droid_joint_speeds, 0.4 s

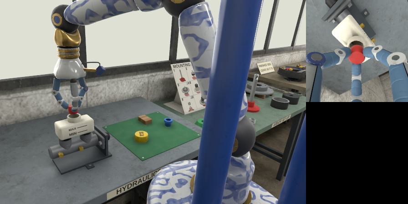R joints -40 20 6 89 -2 71 -79, 395 331 1027, 1 0 -100, -58 81 0, 23, tips 0 -20 146, 17 10 146, -17 9 147. Torso joints 485. Camera -314 388 1315, 84 -39 -37, -40 -91 5

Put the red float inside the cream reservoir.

[0.01, 0.01, 0.00, 0.06, 0.00, -0.07, 0.00, 0.94, 0.000, 0.000, 0.000, 0.000, 0.000, 0.000, 0.000, 0.000, 0.000, 0.000]
